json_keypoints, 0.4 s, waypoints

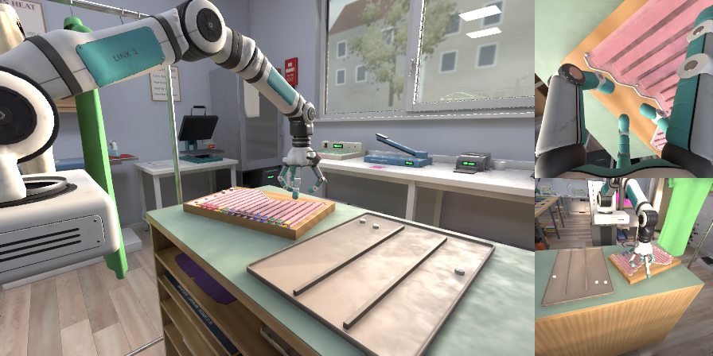R 742 97 70, 0 0 -100, -28 96 0, 51, tips 0 -34 135, 113 -37 129, 20 27 134, -19 26 134, -113 -36 129. Base. Camera 108 -492 299, 62 75 -21, 77 -64 -2
{"arm": {"points": [742.1, 97.4, 189.8, 752.0, 63.3, 69.9, 731.9, 131.0, 69.8], "thumb": [0.0, -33.9, 135.2], "index": [113.1, -37.0, 128.8], "middle": [19.5, 26.9, 134.2], "ring": [-19.2, 26.5, 134.2], "little": [-112.9, -36.4, 129.2]}, "base": [0.0, 0.0, 0.000]}

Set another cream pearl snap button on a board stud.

{"arm": {"points": [749.8, 26.7, 182.1, 759.9, 3.9, 62.2, 738.9, 48.6, 62.0], "thumb": [0.0, -22.5, 132.6], "index": [112.8, -36.4, 129.7], "middle": [13.5, 18.9, 132.2], "ring": [-12.9, 17.2, 133.0], "little": [-112.1, -36.5, 128.9]}, "base": [0.0, -0.2, 0.000]}
